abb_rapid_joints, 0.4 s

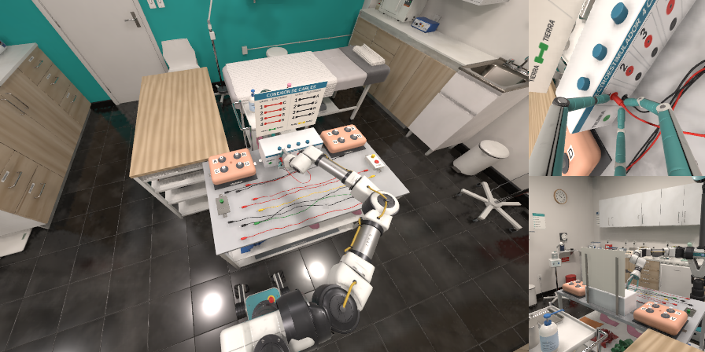R joints 98 59 -95 86 -112 47 34, 789 -321 88, 69 4 -72, -72 -4 -70, 28, tips 0 -22 198, 11 17 201, -10 16 201. Torso joints 260. Base. Camera 149 -29 971, 53 -14 -84, -27 -96 0
MoveAbsJ [98.2,58.6,-94.9,85.8,-112.2,47.1,34.0], vmax, fine, tool0;
g_MoveTo 28.3;
Set_thumb [0.0,-22.3,197.8];
Set_index [11.0,16.8,201.2];
Set_middle [-10.1,16.4,201.4];
Set_torso [259.6];
Set_base [0.0,0.0,0.0];

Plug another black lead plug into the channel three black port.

MoveAbsJ [102.1,64.2,-95.4,94.3,-115.5,52.3,40.8], vmax, fine, tool0;
g_MoveTo 29.3;
Set_thumb [0.0,-21.5,199.6];
Set_index [16.5,11.6,200.0];
Set_middle [-16.5,11.0,200.2];
Set_base [-0.1,0.0,0.0];
